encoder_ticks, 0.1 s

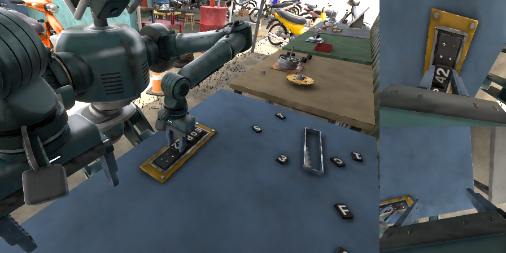R joints 123 64 -102 102 -72 104 -141, 417 -330 212, 0 1 -100, 0 -100 -1, 110. L joints 105 15 -105 117 -82 73 9, 318 2 41, 0 0 -100, -100 0 0, 38. Torso joints 261. Base. Camera 635 -359 468, -48 65 -59, 79 61 3
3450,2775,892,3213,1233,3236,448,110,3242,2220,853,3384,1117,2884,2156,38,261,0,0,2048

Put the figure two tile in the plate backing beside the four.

3450,2775,892,3213,1233,3236,448,110,3234,2217,845,3384,1105,2878,2158,32,261,0,0,2048
